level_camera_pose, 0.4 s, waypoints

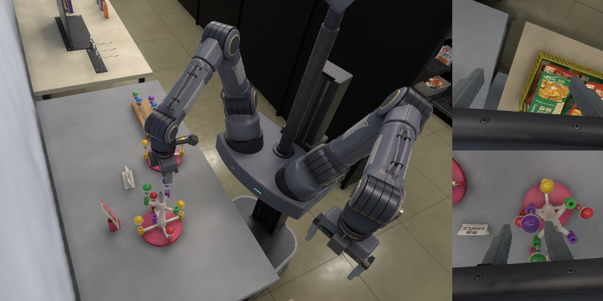R -81 818 654, 4 99 10, 41 7 -91, 41. L 333 674 342, 0 100 0, 68 0 -73, 110. Base. Camera 1068, 10 72 69, 99 -13 0
R480705414504599510541507409041 L583669336500600500568500427110 B500500500

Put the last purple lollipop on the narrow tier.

R471697433503600509550506414041
